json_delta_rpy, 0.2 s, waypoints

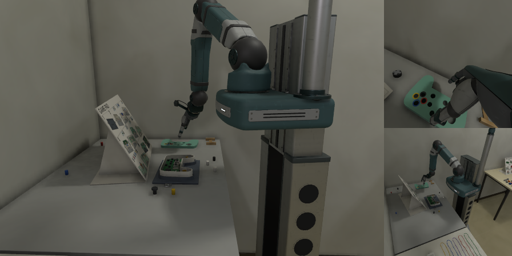R 245 -470 850, 38 -6 -92, -17 -99 -1, 60, tips 15 -5 124, 15 98 126, 6 43 74. Base. Camera 312 833 1178, -9 -97 -23, -100 9 -1

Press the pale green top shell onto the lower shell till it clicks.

{"arm": {"position": {"x": 9.0, "y": 3.8, "z": -12.2}, "rotation": {"roll": -1.3, "pitch": -2.6, "yaw": -1.4}, "grip": 0.62, "thumb": {"thumb_x": 0.1, "thumb_y": 0.1, "thumb_z": 0.0}, "index": {"index_x": 0.0, "index_y": 0.2, "index_z": 0.0}, "middle": {"middle_x": 0.0, "middle_y": 0.0, "middle_z": 0.1}}, "base": {"forward": 0.2, "left": 0.0, "turn_left": 0.0}}
